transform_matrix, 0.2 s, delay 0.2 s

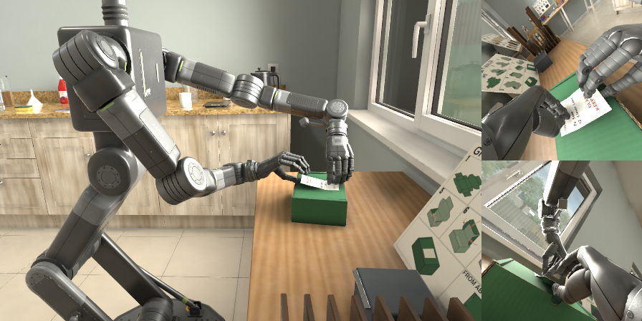R 500 63 868, 88 -20 -44, 43 -10 90, 21, tips 16 26 124, 21 62 125, 4 63 125, -12 63 121, -28 65 110. L 586 51 850, -1 -6 -100, 10 99 -6, 0, tips 14 -49 118, 23 -46 124, 3 -48 123, -12 -50 122, -28 -53 109. Base. Camera 373 -920 1216, -6 95 -29, 100 6 -3
right matrix: 0.224 0.425 0.877 0.500 0.974 -0.102 -0.200 0.063 0.004 0.899 -0.437 0.868; gripper: 0.021; thumb: 0.016 0.026 0.124; index: 0.021 0.062 0.125; middle: 0.004 0.063 0.125; ring: -0.012 0.063 0.121; little: -0.028 0.065 0.110
left matrix: -0.995 0.095 -0.005 0.586 0.095 0.994 -0.057 0.051 0.000 -0.058 -0.998 0.850; gripper: 0.000; thumb: 0.014 -0.049 0.118; index: 0.023 -0.046 0.124; middle: 0.003 -0.048 0.123; ring: -0.012 -0.050 0.122; little: -0.028 -0.053 0.109
base: 0.000 0.000 0.000

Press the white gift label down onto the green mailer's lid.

right matrix: 0.222 0.428 0.876 0.472 0.975 -0.100 -0.198 0.069 0.003 0.898 -0.439 0.870; gripper: 0.017; thumb: 0.014 0.030 0.124; index: 0.021 0.063 0.125; ring: -0.012 0.063 0.122
left matrix: -0.996 0.093 -0.008 0.584 0.093 0.994 -0.052 0.054 0.003 -0.053 -0.999 0.843; thumb: 0.010 -0.041 0.119; index: 0.026 -0.052 0.126; middle: 0.003 -0.051 0.126; ring: -0.012 -0.051 0.122
